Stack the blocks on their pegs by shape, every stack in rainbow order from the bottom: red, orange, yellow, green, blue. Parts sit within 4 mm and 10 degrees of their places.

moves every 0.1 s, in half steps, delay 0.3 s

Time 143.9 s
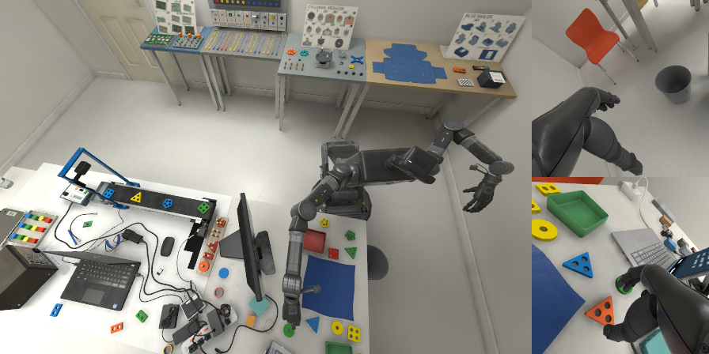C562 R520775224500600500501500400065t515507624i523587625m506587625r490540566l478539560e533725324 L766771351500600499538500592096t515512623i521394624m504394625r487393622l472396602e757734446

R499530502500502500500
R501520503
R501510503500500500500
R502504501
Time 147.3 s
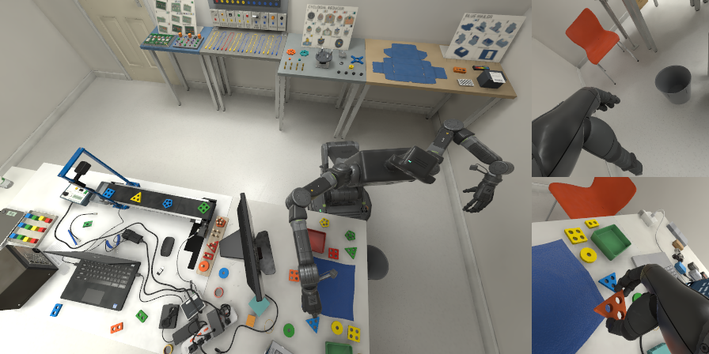C562 R541759235499600500521500402044t515517624i525575625m506576625r490542556l478542551e527714335 L766771351500600500538500592096t515512623i521394624m504394625r487393622l472396602e757734446

R499498502501500498500
hold
hold
B494500498
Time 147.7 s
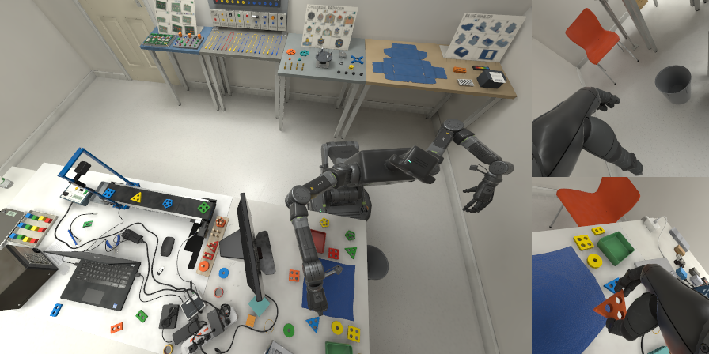C562 R544757236500600500522500403044t515517624i525575625m506576625r490542556l478542551e527714336 L766771351500600500538500592096t515512623i521394624m504394625r487393622l472396602e757734446

B483499494
B470499490
B459498486
B450498482
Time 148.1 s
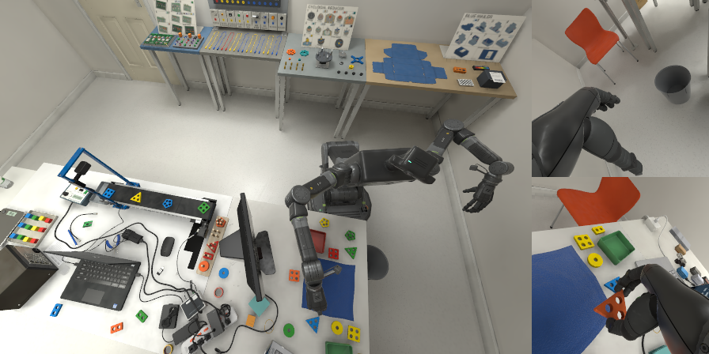C562 R543758239500600501522501402044t515517624i525575625m506576625r490542556l478542551e526714340 L766771353500600500539500592096t515512623i521394624m504394625r487393622l472396602e757734448

B443498479
B438499478
B435499477
B434498477
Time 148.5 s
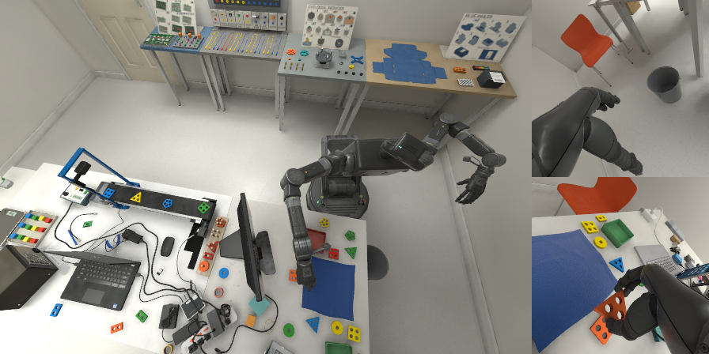C562 R532757267500600500517500401044t515517624i525575625m506576625r490542556l478542551e521714367 L761771368500600499544500590096t515512623i521394624m504394625r487393622l472396602e757734463

B437498478
Ri497491498m501493498 B441498479
B449498482
B457499485
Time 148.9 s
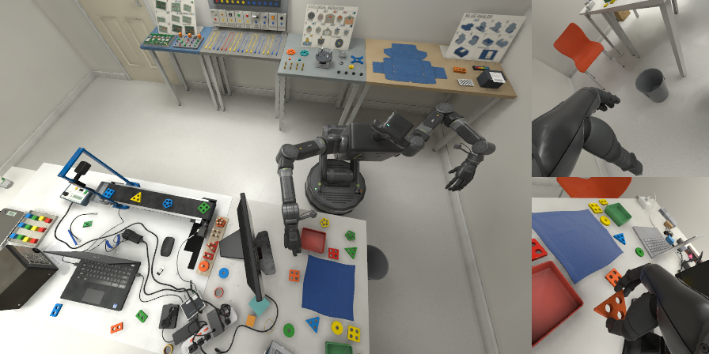C562 R520756307501600500509500400044t515517624i525575625m506576625r490542556l478542551e517714404 L756771391500600499550501586096t515512623i521394624m504394625r487393622l472396602e760734483

B468499489
B480499492
B491499496
B495492492
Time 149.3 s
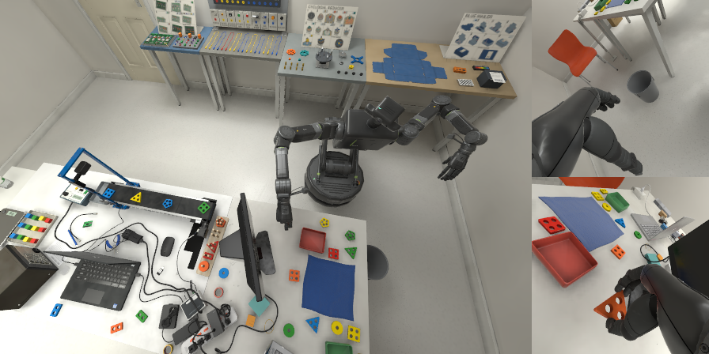C562 R516756328500600500505500400044t515516624i524575625m506576625r490542556l478542551e516714428 L755771403500600499554501584096t515512623i521394624m504394625r487393622l472396602e762734496

B492478482
B486464469
B481455461
B479452459
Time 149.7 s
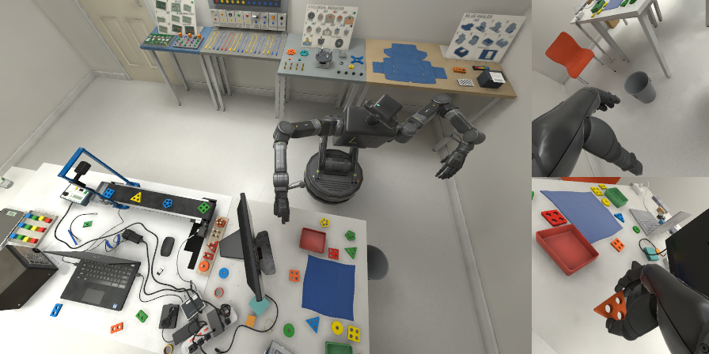C562 R509757334500600501502501400044t515516624i524575625m506576625r490542556l478542551e511714436 L750772402499600500556500583096t515512623i521394624m504394625r487393622l472396602e759734497

B481456462
B485464469
B491478480
B498492494
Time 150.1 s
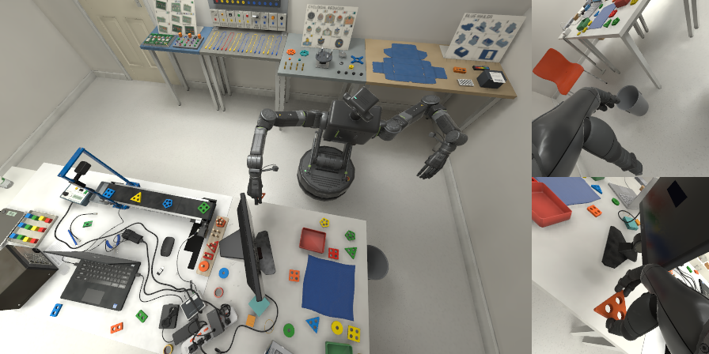C562 R473757364501600500490500400044t515516624i524575625m506576625r490542556l478542551e489714464 L720770403500600499565500576096t515512623i521394624m504394625r487393622l472396602e742734495

B504495501
B511490504
B517483505
B523476507
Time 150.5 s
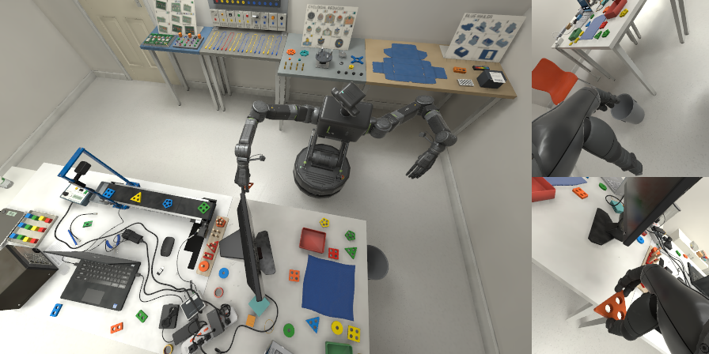C562 R464756371500600500488500401044t515516624i524575625m506576625r490542556l478542551e482714472 L713772403499600500568501573096t515512623i521394624m504394625r487393622l472396602e736734495

B529470509
B534464510
B538460511
B543457513
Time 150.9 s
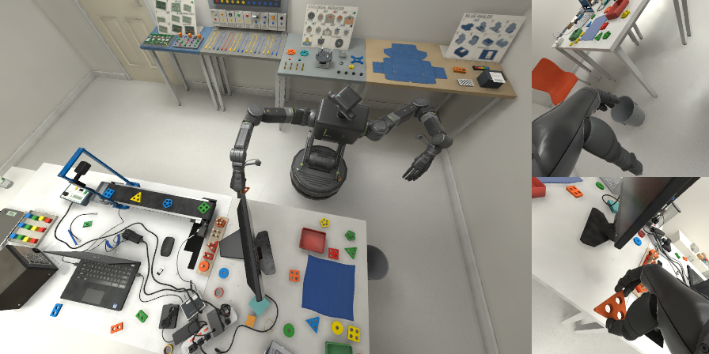C562 R454756363500600500489500401044t515516624i524575625m506576625r490542556l478542551e471714463 L702771399500600499567501575096t515512623i521394624m504394625r487393622l472396602e724734491

B545455514
B548451514
B549450515
B549450515
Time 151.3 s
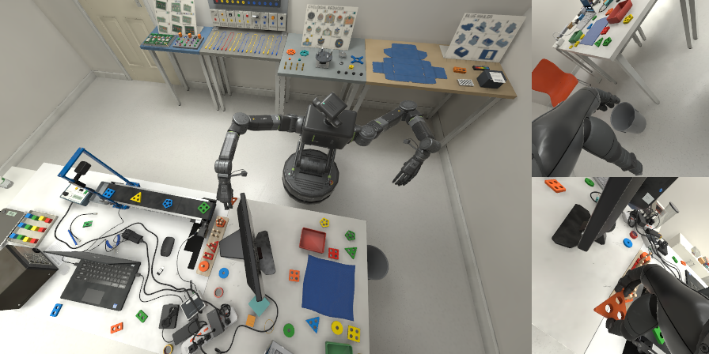C562 R434757343500600500493500400044t515516624i524575625m506576625r490542556l478542551e449714446 L680771389500600499563501577096t515512623i521394624m504394625r487393622l472396602e702734483

B548450515
B548450514
B546453514
B544456513
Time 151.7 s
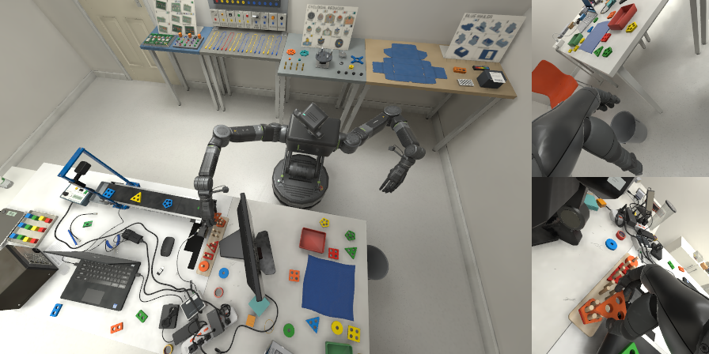C562 R417756324500600500497500400044t515516624i524575625m506576625r490542556l478542551e425714425 L661771380500600499560500580096t515512623i521394624m504394625r487393622l472396602e675734473

B540460512
B535464510
B530469509
B525474508
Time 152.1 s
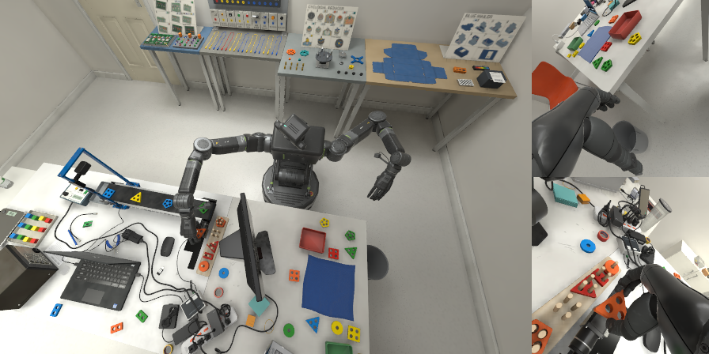C562 R399757303501600500501500400044t515516624i524575625m506576625r490542556l478542551e404714405 L641771369500600500557500582096t515512623i521394624m504394625r487393622l472396602e652734463

Rt500516497m502493499 B519480506
B513486504
B507493502
hold
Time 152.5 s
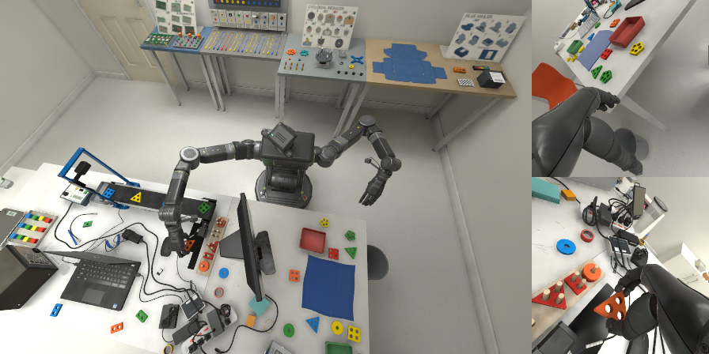C562 R389757291501600500504500400044t515516624i524575625m506576625r490542556l478542551e392714393 L630771362500600500555500584096t515512623i521394624m504394625r487393622l472396602e638734457

hold
hold
hold
R502500501
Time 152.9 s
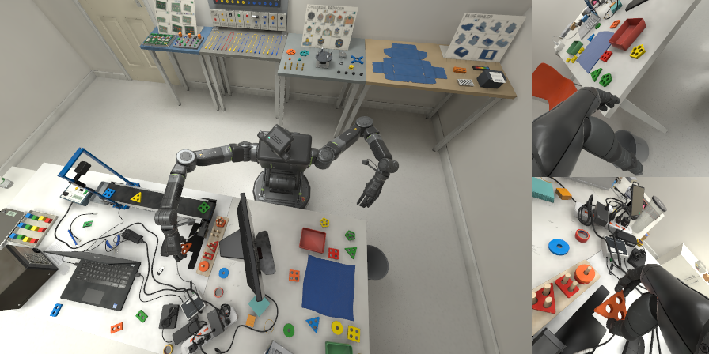C562 R389756290500600500504500400044t514516624i524575625m506576626r490542556l478542551e390714391 L628771362500600499555501584096t515512623i521394624m504394625r487393622l472396602e636734456

R523504507500496500500
R546510513499492502500t502516498 L501498503
R568520517499484502500
R585530519500478500500
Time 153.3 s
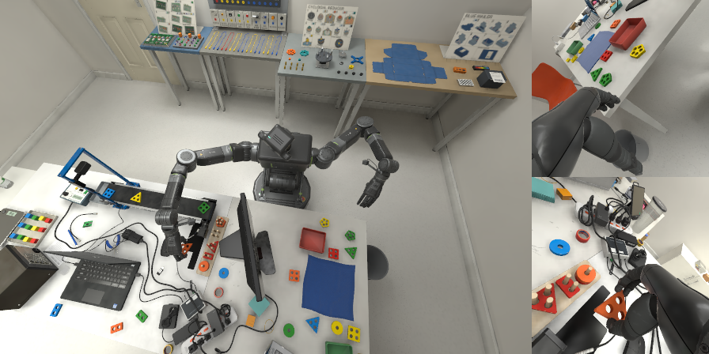C562 R390757290501600500505500400044t514516624i524575625m506576626r490542556l478542551e390714391 L628771361500600500555500584096t515512623i521394624m504394625r487393622l472396602e637734456

R587536520501476498500
R576534518501480498500
R561528515500486500500
R541518511498492499500
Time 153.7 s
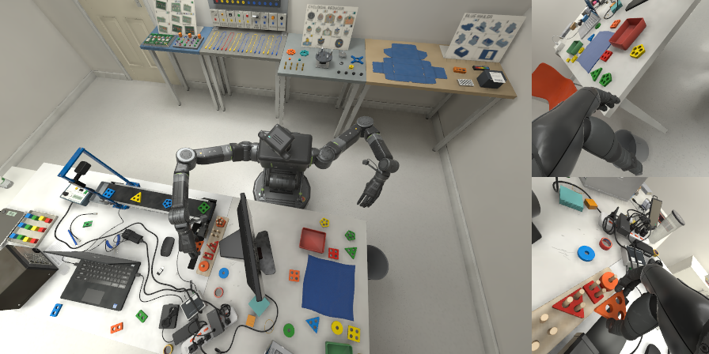C562 R407763293500600500519500402044t515516624i524575625m506576626r490542556l478542551e389714393 L628771361500600500555500584096t515512623i521394624m504394625r487393622l472396602e637734456

R521508508
R505502504501498498500
hold
R500498500
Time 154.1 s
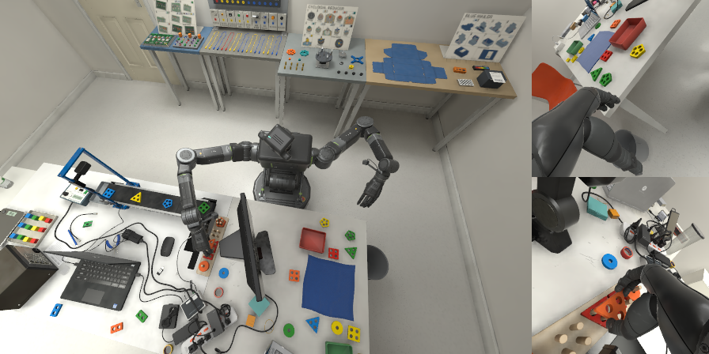C562 R416768296500600500526500403044t515516624i524575625m506576626r490542556l478542551e388715394 L628771361500600500555500584096t515512623i521394624m504394625r487393622l472396602e637734456

hold
R502498501500502500500
R503500499499504502500
R501504498
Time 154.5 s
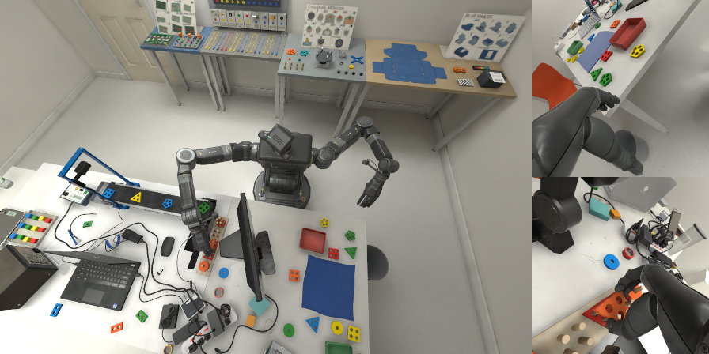C562 R416768296500600500527500404044t515516624i524575625m506576626r490542556l478542551e388715393 L628771361500600500555500584096t515512623i521394624m504394625r487393622l472396602e637734456

R500508500
R499510502t503517497i498491499m501493498
R499508502
R499506502
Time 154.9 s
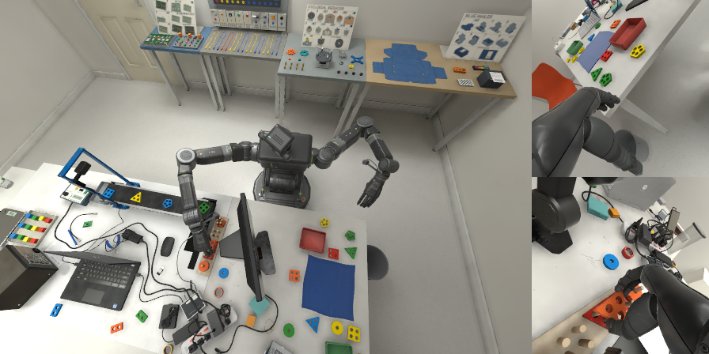C562 R416770295500600500525500403044t515516624i524575625m506576626r490542556l478542551e389715393 L628771361500600500555500584096t515512623i521394624m504394625r487393622l472396602e637734456

R499508502
R502508501
R501510503t500516497
R499508502
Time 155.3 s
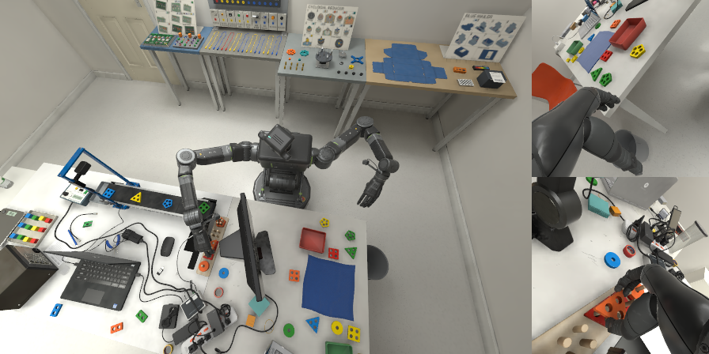C562 R416772295499600500525500403044t516517624i524575625m506576625r490542556l478542551e388715393 L628771361500600499555500584096t515512623i521394624m504394625r487393622l472396602e637734456

R499508502
R500508500
R500508500
R499508502
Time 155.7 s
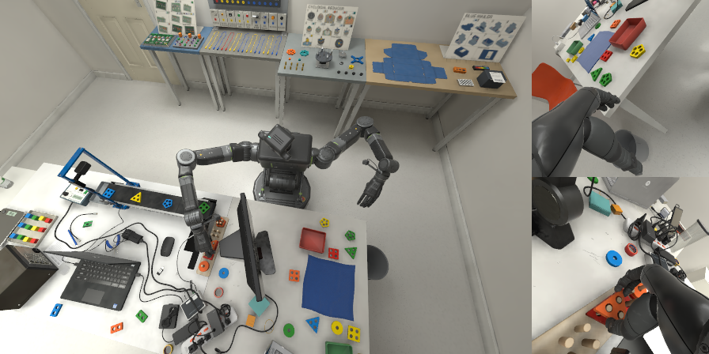C562 R416774295500600500525500403044t515517624i524575625m506576625r490542556l478542551e388716393 L628771361500600500555500584096t515512623i521394624m504394625r487393622l472396602e637734456

R499508502
R499508502
R501508503
R501508503
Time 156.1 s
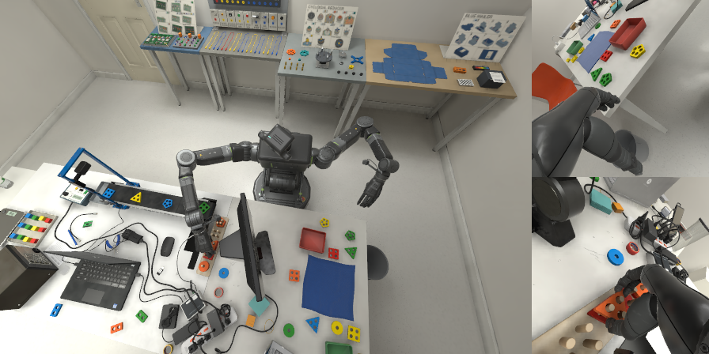C562 R416776295500600500525500403044t515516624i524575625m506576625r490542556l478542551e388717392 L628771361500600500555500584096t515512623i521394624m504394625r487393622l472396602e637734456

R500508500
R500508500
R499508502
hold
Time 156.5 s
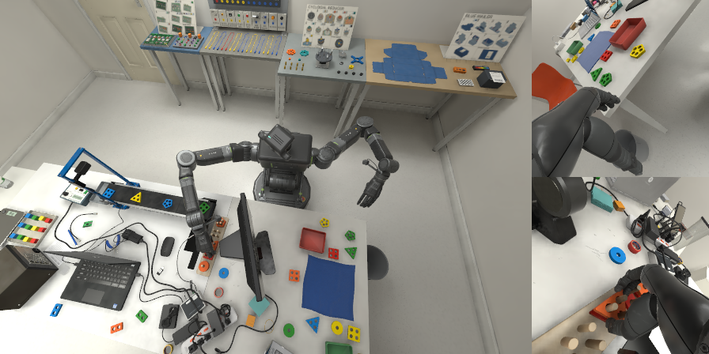C562 R416779295500600500525500403044t515516624i524575625m506576625r490542556l478542551e388717392 L628771361500600499555500584096t515512623i521394624m504394625r487393622l472396602e637734456

R499500502
hold
hold
Rt500508499i498495499m501496499
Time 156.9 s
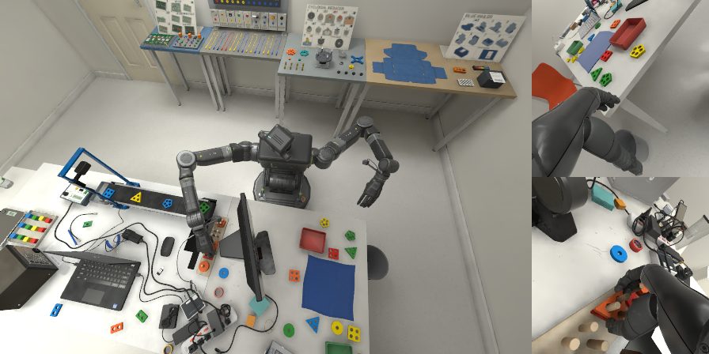C562 R416780295500600500525500403045t515516624i524575625m506576625r490542556l478542551e388718392 L628771361500600500555500584096t515512623i521394624m504394625r487393622l472396602e637734456

Rt500501500i500499500m500499500
Rt500499500i500501500m500501500
Rt500499500i500502500m500502500
Rt500498500i499503500m500503500
R499494502t500498500i499503500m500503500
R499482502t500497500i500503500m500504500
R499464502
R497438503500502500500t500499500m500501500
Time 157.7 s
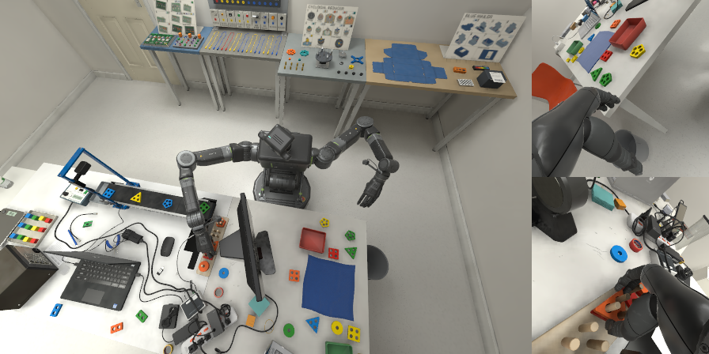C562 R416780295500600500525500403050t515513624i524578625m506579626r490542556l478542551e388718392 L628771361500600500555500584096t515512623i521394624m504394625r487393622l472396602e637734456

R488418508500506500500
R458424527498514499500i500501500r500500501l500500501e487496540
R425446546501522498500t500501500r500499502l500500503
R408466557501528498500r500498506l500499503
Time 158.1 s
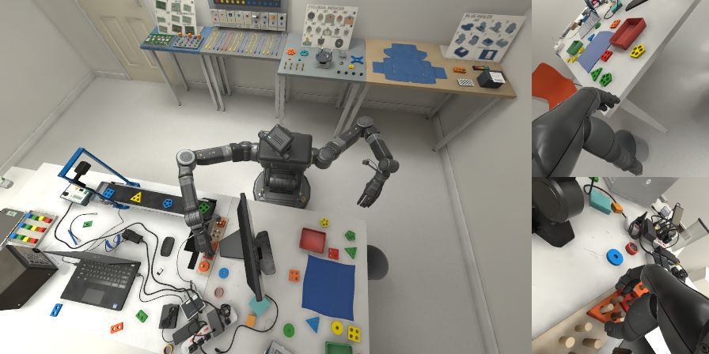C562 R416771295500600500524500403055t515511624i524581625m506582626r490542556l478542551e388714394 L628771361500600500555500584096t515512623i521394624m504394625r487393622l472396602e637734456

R406472556500530500500i499500500r500499504l501498505
R406478556502534501500l501498504
R407480554502536501500r500500502l500500503
R408484555501538503500l500500502
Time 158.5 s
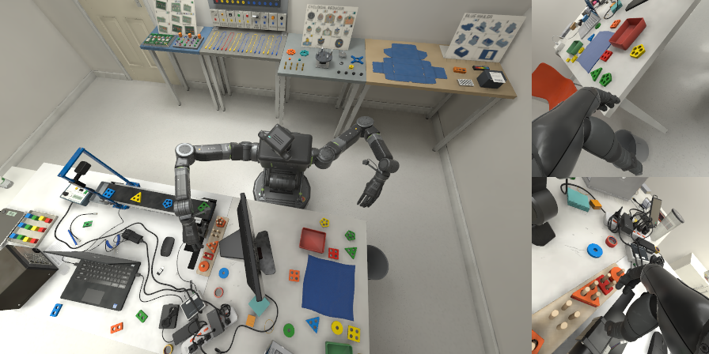C562 R400760305501600499507499400055t515512624i524582625m506582626r490541560l478541554e384718408 L628771361500600500555500584096t515512623i521394624m504394625r487393622l472396602e637734456

R412486552501540503500r500500502
R415488549500538500500r500500502
R415488549500538500500r500500502l501500501
R419490549502538501500r500500502
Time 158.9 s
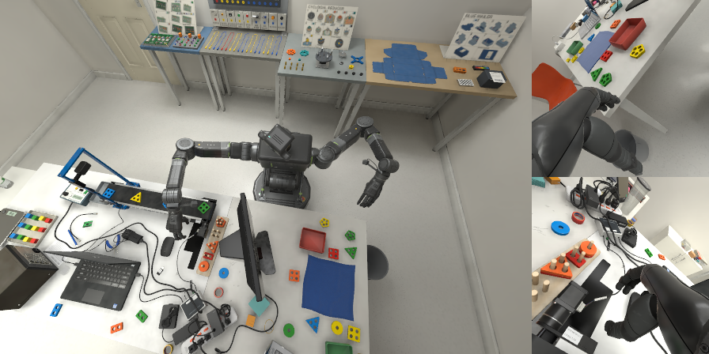C562 R380756316500600499480500402055t515512624i523581625m506582626r490541563l478540558e381724418 L628771362500600499555500584096t515512623i521394624m504394625r487393622l472396602e637734456

R420490547502538501500
R421490545501540503500
R421490545501540503500
R420490547502538501500
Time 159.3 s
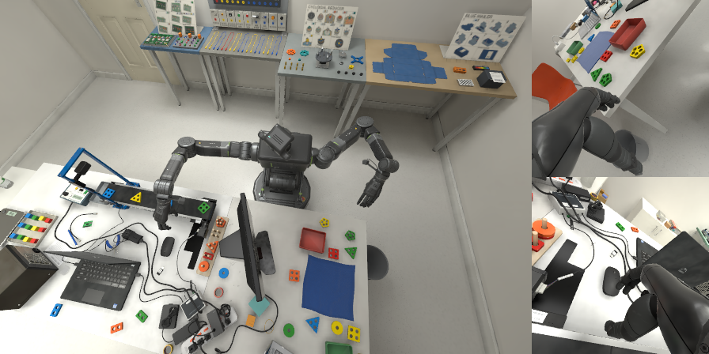C562 R362754327501600499453500412055t515512624i523581625m506582626r490541565l479539559e380729424 L628771362500600499555500584096t515512623i521394624m504394625r487393622l472396602e637734456

R418492548502538501500
R417494550502538501500
R415492549501538503500
R412494552499538502500
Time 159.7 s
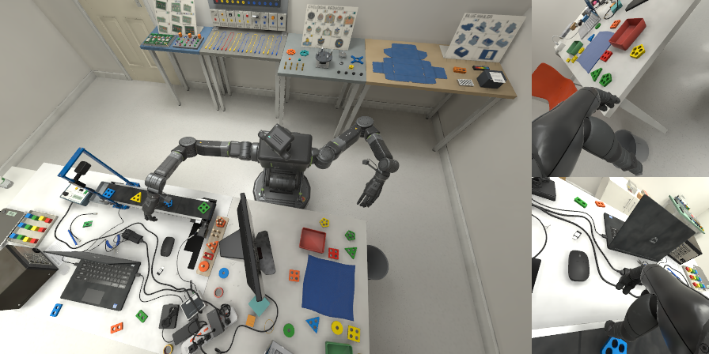C562 R345753337501600500429500429055t515512624i523581625m506582626r490541566l479540559e380732426 L628771362500600499555500584096t515512623i521394624m504394625r487393622l472396602e637734456

R409494553499538502500
R406496556502536501500
R404496556502532501500e501480479
R410502551501528503500
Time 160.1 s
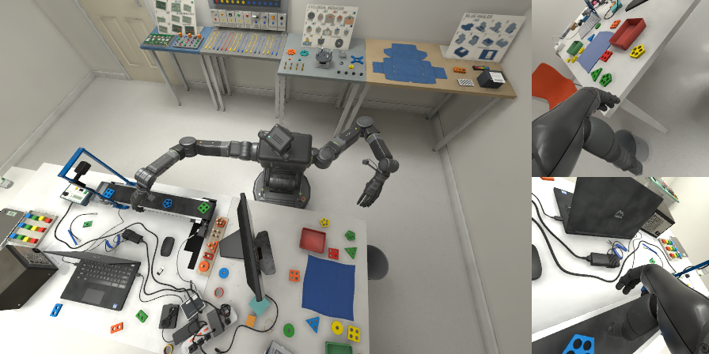C562 R326752348501600499412500452055t515512624i523581625m506582626r490541566l479540559e380731426 L628771362500600499555500584096t515512623i521394624m504394625r487393622l472396602e637734456

R423508544501522503500
R442510534501516503500
R462514522501510503500
R482508508
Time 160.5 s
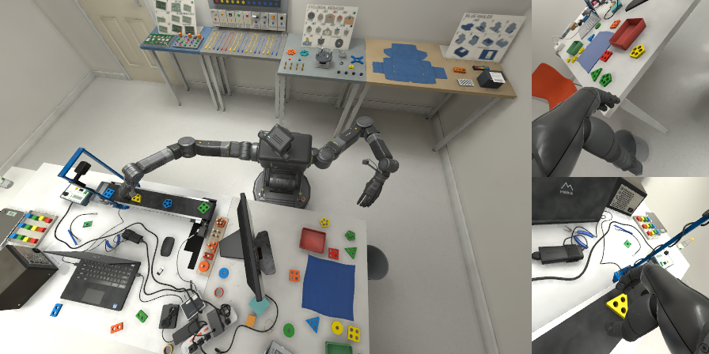C562 R306753360501600500404501473055t515512624i523581625m506582626r490541566l479540559e380726421 L628771362500600499555500584096t515512623i521394624m504394625r487393622l472396602e636734456

R496500500499502502500
hold
hold
hold
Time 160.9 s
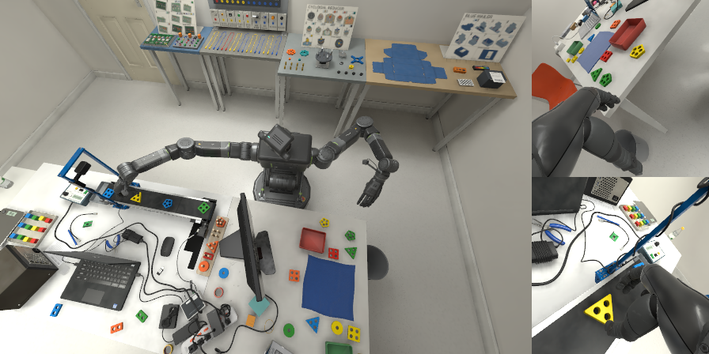C562 R298755364501600500402501480055t515512624i523581625m506582626r490541566l479540559e381725419 L628771362500600499555500584096t515512623i521394624m504394625r487393622l472396602e636734456

hold
hold
R503498499
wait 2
R503512499t500497500i500503500m500503500
R501526496t500495500i500505500m500505500
R501536498
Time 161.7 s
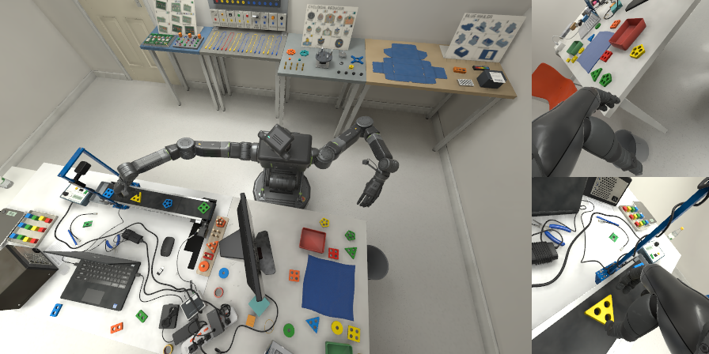C562 R299755364500600500402500480055t515512624i523581625m506582626r490541566l479540559e381725419 L628771362500600499555500584096t515512623i521394624m504394625r487393622l472396602e636734456

R501536498500498500500
R501530498
R502520501
R502512501
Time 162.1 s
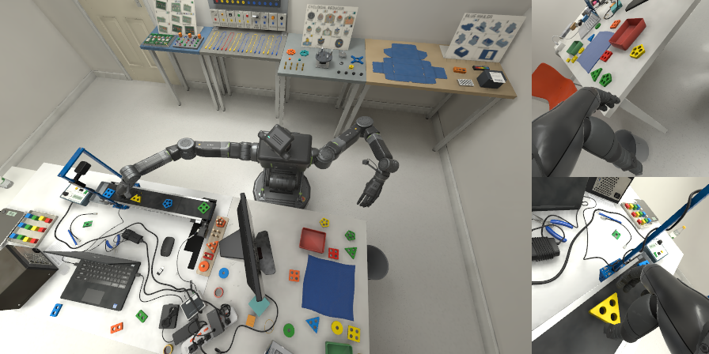C562 R299763363500600500402500479064t515507624i523586625m506586626r490541566l479540559e380728420 L628771362500600499555500584096t515512623i521394624m504394625r487393622l472396602e636734456

R503504499
R503500499
hold
hold
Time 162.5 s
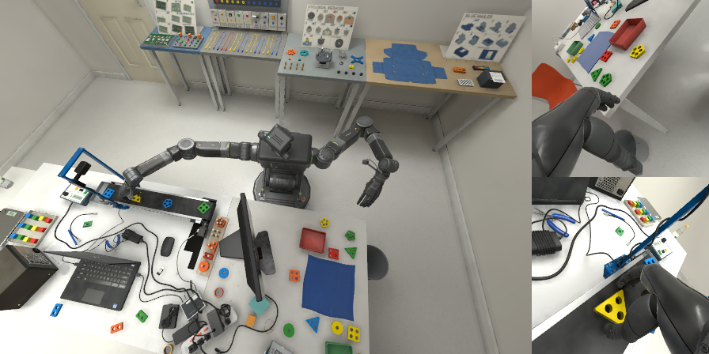C562 R299766363500600500402500479064t515507624i523586625m506587626r490541566l479540559e380730421 L628771362500600499555500584096t515512623i521394624m504394625r487393622l472396602e636734456

Rm501500500
Rt500504500i500497500m501497500
Rt500509500i500492500m500492500
Rt500512500i500488500m500488500
Rt500511500i500488500m500488500
Rt500499500i500496500m500498500
Rt500505499i499500499m500499499r500500499
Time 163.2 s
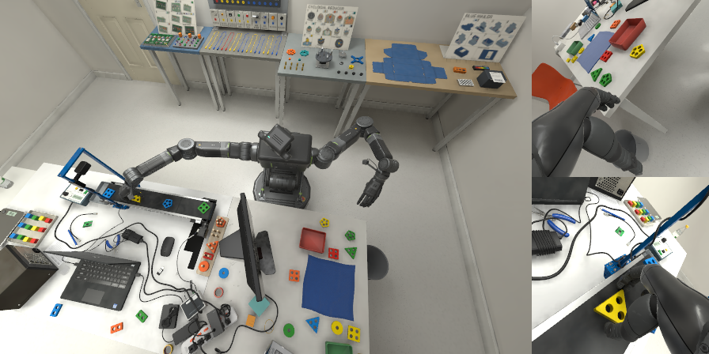C562 R299766363500600500402500479053t515513624i523581625m506582626r490541566l479540559e380730421 L628771362500600499555500584096t515512623i521394624m504394625r487393622l472396602e636734456

Rt501513498i499498499m500496498r500500497l500500497
Rt501517497i499496499m500494498
R502496501t501514498i499494499r500500497
Rt501515498i499490499m500491498r500500497l501501498
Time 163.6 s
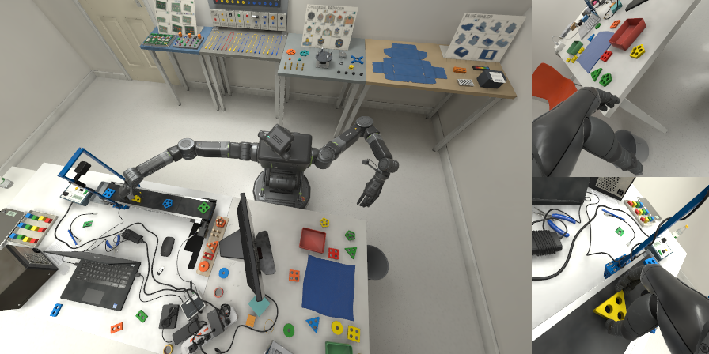C562 R299766363500600500402500479047t515516624i524577625m506579625r490541565l479540559e380730421 L628771362500600499555500584096t515512623i521394624m504394625r487393622l472396602e636734456

Rl501501498
Rr500500497l501501498
Ri498492499l500500498
R501494498502500501500r500501497l500500498
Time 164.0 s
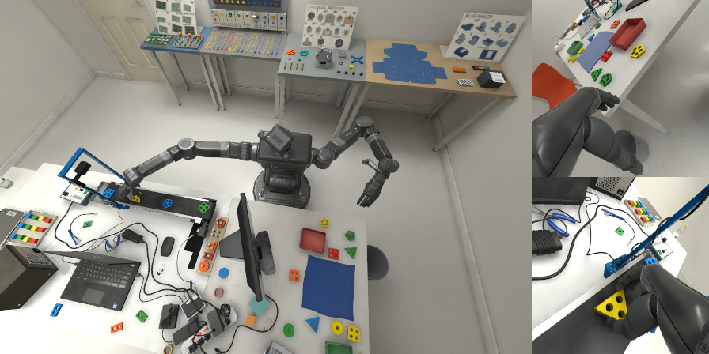C562 R299766363500600500402500479044t515517624i524576625m505578625r490541561l479540555e380730421 L628771362500600499555500584096t515512623i521394624m504394625r487393622l472396602e636734456

R501482498
R508470497r500501498l500501498
R532468484500494500500
R557474468500486500500
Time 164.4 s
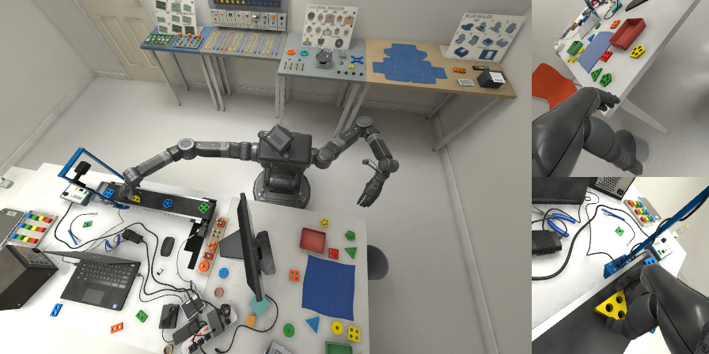C562 R298765363500600501402500479044t515517624i524575625m505577625r490541558l479541553e380729420 L628771362500600499555500584096t515512623i521394624m504394625r487393622l472396602e636734456

R578482457500480500500t501516497r500501499
R589488451500474500500
R595492446500468500500
R593494446501466498500
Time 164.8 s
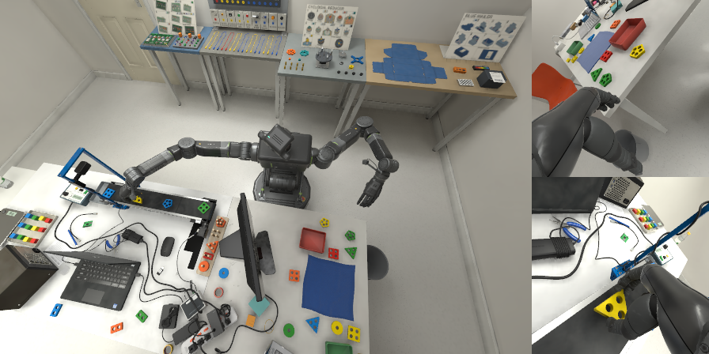C562 R309760357500600500404500471044t515517624i524575625m505577625r490542557l478542551e380731424 L628771362500600499555500584096t515512623i521394624m504394625r487393622l472396602e636734456

R593494446501464498500
R591494447501464498500
R587496452501464498500
R584496453501462498500
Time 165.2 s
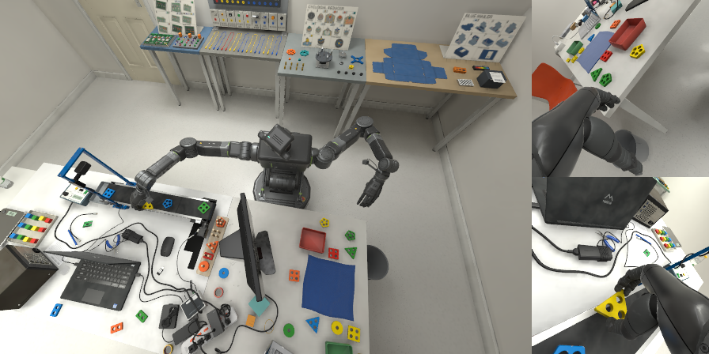C562 R329759345499600501414499448044t515518624i524576625m505577625r490542556l478542551e380735427 L628771362500600499555500584096t515512623i521394624m504394625r487393622l472396602e636734456

R582496454499462497500
R579496455499462497500
R577498454501462498500
R577498456500462500500
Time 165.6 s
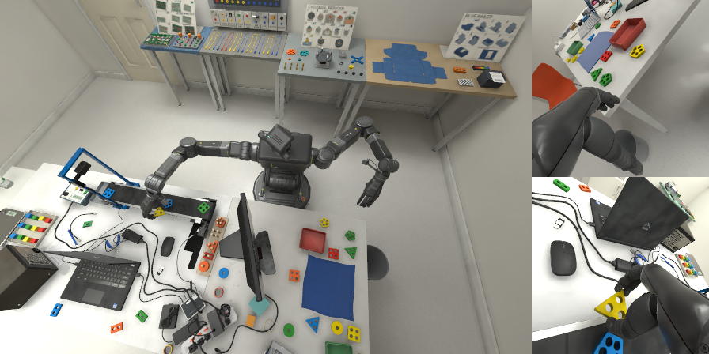C562 R347758335499600501432500427044t515518624i524576625m505577625r490542556l478542551e380733426 L628771362500600499555500584096t515512623i521394624m504394625r487393622l472396602e636734456

R577498456498462499500e500484483
R577498456499464497500e501484479
R578500457501464498500
R579500455500464500500
